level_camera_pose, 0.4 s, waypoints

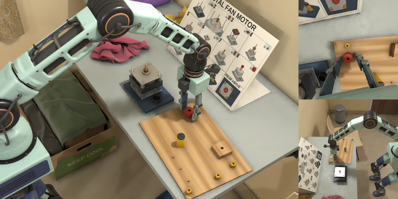R 143 1054 945, 0 100 0, 61 0 -80, 51. Base. Camera 1092, 0 73 69, 100 0 0
R536764486500600500561500420051 B500500500

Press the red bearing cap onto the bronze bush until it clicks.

R536763486500600500561500421042 B499501500
